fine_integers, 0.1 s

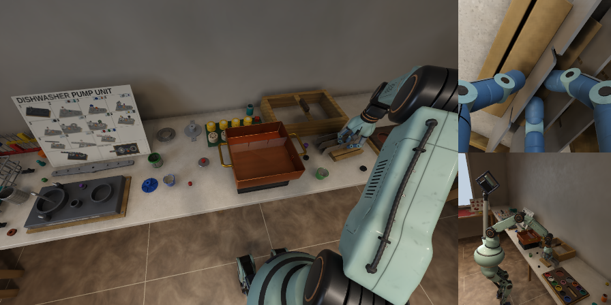R 436 -412 51, -1 1 -100, 99 14 -1, 20, tips 0 -18 147, 16 9 146, -15 9 146. Base. Head -10 55. Camera 44 197 674, 57 -10 -82, -17 -98 0
43585,-41151,5051,-20572,-23633,-5,2017,0,-1838,14678,1553,930,14644,-1549,871,14628,0,0,0,-1746,9588

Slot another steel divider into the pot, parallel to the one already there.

43565,-41127,5103,-20575,-23639,-5,1856,0,-1580,14675,1359,780,14642,-1356,770,14626,-4,-10,0,-1725,9595
